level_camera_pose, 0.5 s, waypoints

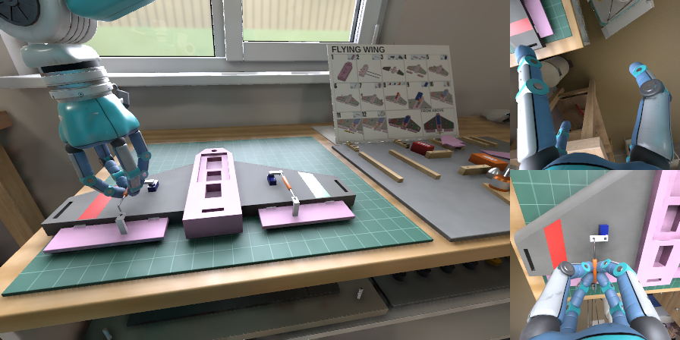R -186 167 269, 10 99 3, 80 -6 -59, 9, tips 0 -11 123, 11 0 123, 0 11 123, -11 0 123. L -373 35 85, -1 100 0, 64 1 -77, 122, tips 0 68 123, 93 0 111, 0 -68 123, -96 0 109. Base. Head -26 28. Camera 231, 0 46 89, 100 0 0
R454542317510599503580494441009t500500500i500500500m500500500r500500500 L407509271499600500564501423122t500500500i500500500m500500500r500500500 B500500500 E500500

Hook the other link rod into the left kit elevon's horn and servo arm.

R454542317506600506580499440000t500503499i495499498m500497499r504500498 L407509271499600500564501423121i503500497m500501500
